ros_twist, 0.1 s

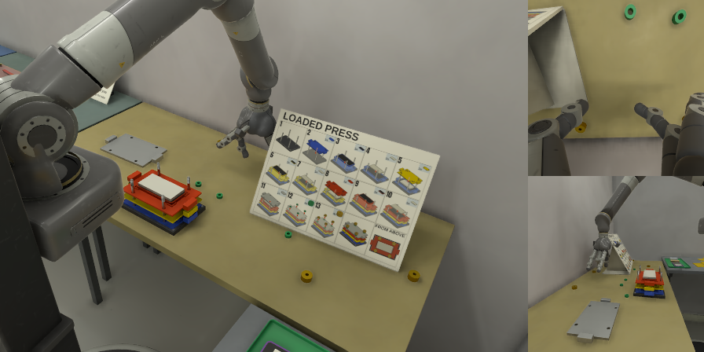R 668 -126 74, 7 0 -100, 18 98 1, 78, tips 0 -59 176, 30 121 160, 0 42 178, -30 124 157. Base. Camera -333 -577 794, 75 31 -58, 43 -90 7

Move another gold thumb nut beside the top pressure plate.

twist: {linear: {x: 0.174, y: -0.149, z: -0.046}, angular: {x: -0.01, y: -0.08, z: -0.08}}
gripper: {position: 0.059}
thumb: {thumb_x: 0.000, thumb_y: 0.027, thumb_z: 0.000}
index: {index_x: 0.000, index_y: 0.000, index_z: 0.000}
middle: {middle_x: 0.000, middle_y: -0.036, middle_z: 0.000}
ring: {ring_x: 0.000, ring_y: 0.000, ring_z: 0.000}
cmd_vel: {linear: {x: 0.000, y: 0.000}, angular: {z: 0.00}}
